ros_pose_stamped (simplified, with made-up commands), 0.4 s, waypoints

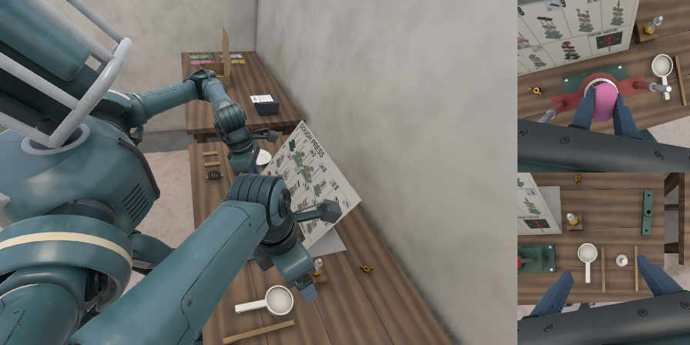R 400 -266 325, 35 -3 -94, 16 -98 9, 92. L 419 39 244, 30 -18 -93, -47 -88 2, 25. Base. Camera 260 -451 749, 24 70 -67, 96 -27 5
right_pose: {position: {x: 0.4005, y: -0.2661, z: 0.3250}, orientation: {x: 0.980, y: 0.085, z: 0.176, w: 0.032}}
right_gripper: {position: 0.0917}
left_pose: {position: {x: 0.4190, y: 0.0385, z: 0.2440}, orientation: {x: 0.955, y: -0.236, z: 0.172, w: 0.053}}
left_gripper: {position: 0.0248}
base: {forward: 0.0000, left: 0.0000, turn_left: 0.000}

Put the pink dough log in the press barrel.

right_pose: {position: {x: 0.4005, y: -0.2662, z: 0.3249}, orientation: {x: 0.980, y: 0.085, z: 0.176, w: 0.033}}
left_pose: {position: {x: 0.4192, y: 0.0383, z: 0.2228}, orientation: {x: 0.955, y: -0.235, z: 0.173, w: 0.053}}
left_gripper: {position: 0.0243}
base: {forward: 0.0000, left: -0.0002, turn_left: 0.000}
